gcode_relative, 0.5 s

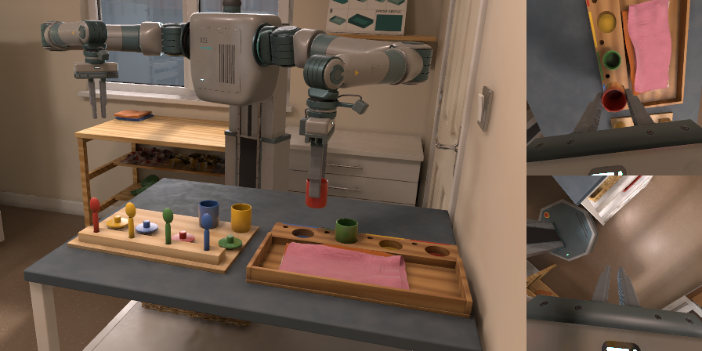R 416 -264 189, 1 0 -100, 87 -49 0, 16. L 498 583 139, 0 0 -100, 95 32 0, 49. Base. Camera 1456 1062 505, -80 -52 -30, -55 83 3

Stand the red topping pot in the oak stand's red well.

T2 G91 G1 X-27.9 Y92.0 Z-2.4 A-0.1 B-0.1 C0.8 S45.2
